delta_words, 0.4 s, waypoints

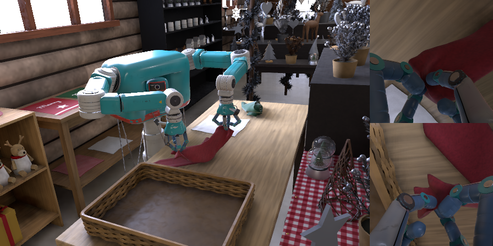R -68 541 1106, 0 100 -1, 98 0 21, 0, tips 0 0 118, 19 0 91, 0 13 121, -19 0 91. L 155 543 1299, 0 100 0, -36 0 -93, 0, tips 0 0 118, 19 0 91, 0 -13 121, -19 0 91. Base. Camera 1445, -2 36 93, 100 7 0

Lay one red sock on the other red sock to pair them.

R left 39 down 51 away 46 tipaway 0t500510492i500500500m500488494r500500500 L left 39 down 51 away 46t500490492i500500500m500512494r500500500 B500500500
